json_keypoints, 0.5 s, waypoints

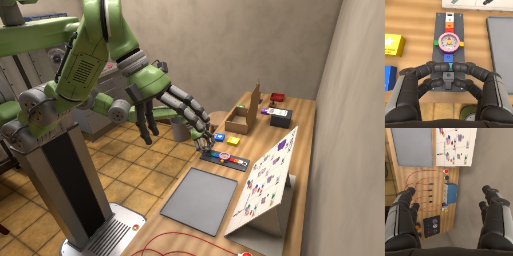R 694 -93 486, 41 11 -90, 90 8 42, 126, tips 18 -74 147, 18 74 147, -18 74 147, -18 -74 147. L 571 388 48, 62 -1 -79, 0 -100 1, 3, tips 18 12 128, 18 -7 127, -18 -17 131, -18 17 131. Base. Camera 933 -438 748, -41 74 -53, 89 46 -5
{"right": {"points": [644.2, -106.0, 594.5, 627.9, -98.2, 455.1, 759.8, -87.1, 517.0], "thumb": [18.4, -73.8, 146.7], "index": [18.4, 73.7, 146.7], "middle": [-18.4, 73.7, 146.7], "ring": [-18.4, -73.6, 146.7]}, "left": {"points": [497.4, 388.9, 142.6, 571.4, 376.9, 48.2, 571.3, 399.5, 48.0], "thumb": [18.4, 12.0, 128.1], "index": [18.4, -6.6, 127.2], "middle": [-18.4, -17.2, 130.9], "ring": [-18.4, 16.7, 131.1]}, "base": [0.0, 0.0, 0.000]}

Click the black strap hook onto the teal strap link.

{"right": {"points": [644.6, -106.4, 594.4, 628.0, -98.6, 455.1, 760.1, -87.4, 516.7]}, "left": {"points": [497.9, 389.6, 135.1, 572.0, 378.4, 40.7, 571.9, 401.1, 40.6], "thumb": [18.4, 12.7, 128.9], "index": [18.4, -6.4, 127.0], "middle": [-18.4, -7.4, 126.5], "ring": [-18.4, 6.6, 126.0]}, "base": [-0.1, -0.1, 0.000]}
